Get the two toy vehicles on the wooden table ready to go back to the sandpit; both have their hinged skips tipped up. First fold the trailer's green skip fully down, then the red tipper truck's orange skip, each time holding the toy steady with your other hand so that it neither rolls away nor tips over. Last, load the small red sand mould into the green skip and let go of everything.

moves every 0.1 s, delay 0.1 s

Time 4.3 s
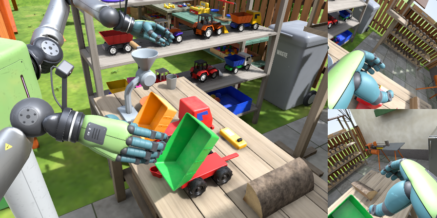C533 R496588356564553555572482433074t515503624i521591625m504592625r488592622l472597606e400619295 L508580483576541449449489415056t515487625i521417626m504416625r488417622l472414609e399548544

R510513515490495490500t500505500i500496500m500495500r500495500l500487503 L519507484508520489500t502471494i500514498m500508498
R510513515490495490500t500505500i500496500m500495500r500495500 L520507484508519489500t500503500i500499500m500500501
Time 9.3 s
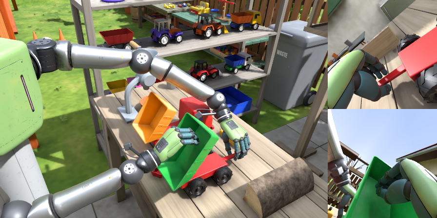C533 R528635406583534544530406516000t515541624i521551626m504549625r488551622l472553609e404658351 L571673426512597477455526585019t515472624i521438626m504438625r488437622l472434609e483597475

Lt500501500i500506500m500506500r500505500l500505500
Lt500498499i500501499m500501499r500506500l500506500
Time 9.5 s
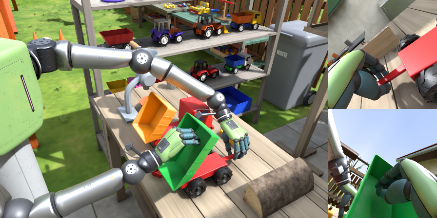C533 R529635407583534544530406516000t515541624i521551626m504549625r488551622l472553609e405658352 L571673426512597477455526585015t515471625i521440626m504440626r488440622l472438609e483597475

R500500500 Lt502479493i499509496m500505497r500505500l500506500
R501501501 Lt504462484i499516493m500508495
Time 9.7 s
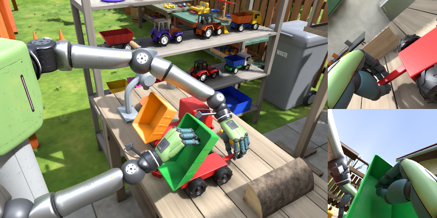C533 R529635407583534544530406516000t515541624i521551626m504549625r488551622l472553609e405658352 L571673426512597477455526585015t515472625i521442626m504442626r488443622l472441609e483597475

R506504504e505497503 Lt506455476i499522490m501512494r501507497
R512508507498500503500 Lt506458477i499523489m501513493r501509496
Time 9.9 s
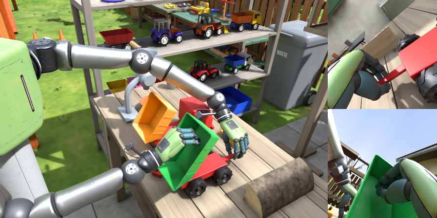C533 R529635407583534544530406516000t515541624i521551626m504549625r488551622l472553609e405658352 L571673426512597477455526585012t515468624i521442625m504441625r487444623l472445609e483597475

R516509509496500508500 Li499525488m501516493l500501500
R517510510494500512500 Li499526488m500516492r501503499
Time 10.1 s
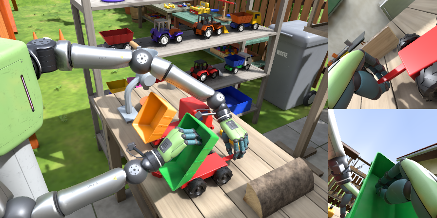C533 R531637408582536544532407517000t515541624i521551626m504549625r488551622l472553609e407656352 L571674426512597477455526586011t515466624i521441625m504440626r488448621l472445609e483597475

R519514511492500515500t502512496i499492497m500498499
R519518511491500517500t504527487i498484492m501493496
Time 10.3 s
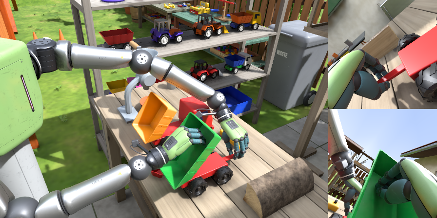C533 R534639410579545542539410521000t515542623i521551626m504549625r488551622l472553609e413651347 L571673427513597477455526585011t515466623i521441626m504440626r488449620l472446609e483598475

R518520510490500517500t507539475i497476487m501489493
R517522509490500517500t506534478i498479488m501490494
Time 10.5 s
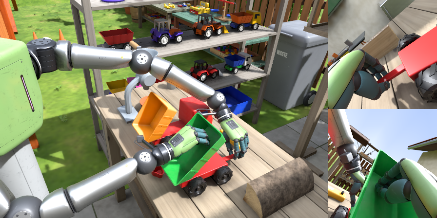C533 R538643413573556539550417526000t514545623i521551626m504549625r488551622l472553609e421640341 L571674427513597477455526586011t515466623i520441626m502440626r488448621l472446609e483598475

R515524508491500517500t507535476i498476487m500489494
R514525506491500518500t507534477
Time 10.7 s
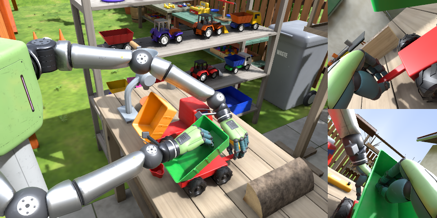C533 R541647414566567535559426532000t514548621i521551626m506549624r488551622l472553609e428628339 L571673427513597477455526586011t515466624i520441626m502440626r488448621l472446609e483597475

R511525506491500517500m497489494
R509524504491500516500i497474486e519450535
